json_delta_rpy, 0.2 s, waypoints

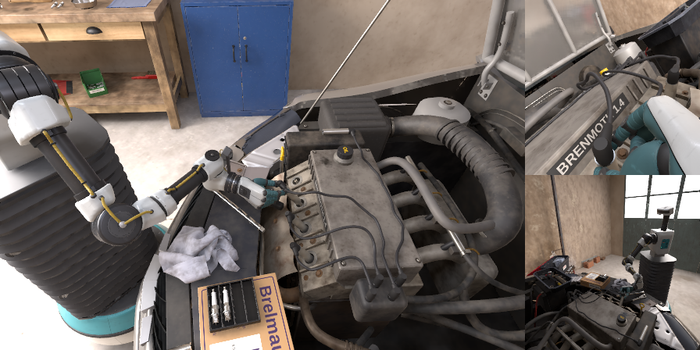R 459 -555 787, 84 -48 -25, -45 -88 16, 7, tips 17 30 124, 17 60 125, 7 45 63, -10 43 56, -22 42 51. Camera -25 -915 1454, 52 48 -71, 68 -74 0

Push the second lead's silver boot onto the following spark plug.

{"arm": {"position": {"x": 2.6, "y": -1.7, "z": -4.9}, "rotation": {"roll": -0.3, "pitch": 0.3, "yaw": -0.2}, "grip": 0.00, "thumb": {"thumb_x": 4.0, "thumb_y": 30.0, "thumb_z": -12.0}, "index": {"index_x": 3.9, "index_y": -26.9, "index_z": -12.3}, "middle": {"middle_x": 0.0, "middle_y": 0.1, "middle_z": 0.0}, "ring": {"ring_x": -0.1, "ring_y": 0.2, "ring_z": 0.0}, "little": {"little_x": 0.3, "little_y": 0.0, "little_z": -0.1}}}
